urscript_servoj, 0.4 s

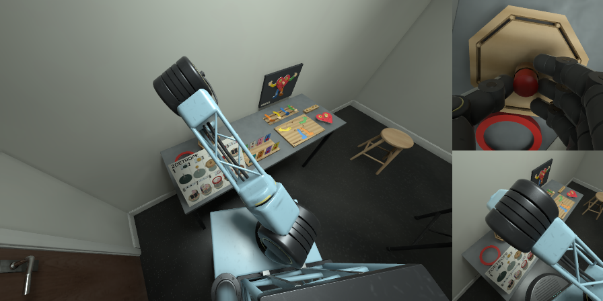R joints -40 52 -33 96 40 44 122, 741 214 108, 1 2 -100, -71 -71 -2, 24, tips 0 -27 177, 30 15 177, 0 21 178, -30 15 177. Torso joints 555. Camera 13 194 917, 59 -9 -81, -14 -99 0
servoj([-0.6998, 0.9107, -0.5784, 1.6691, 0.7006, 0.7607, 2.1378])
rq_move(214)
set_thumb([0.000, -0.027, 0.177])
set_index([0.030, 0.015, 0.177])
set_middle([0.000, 0.021, 0.178])
set_ring([-0.030, 0.015, 0.177])
set_torso([0.555])

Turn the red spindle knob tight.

servoj([-0.7873, 0.9529, -0.7097, 1.6770, 0.8285, 0.8106, 2.6145])
rq_move(239)
set_thumb([0.000, -0.018, 0.174])
set_index([0.030, 0.016, 0.177])
set_middle([0.000, 0.019, 0.177])
set_ring([-0.030, 0.016, 0.177])
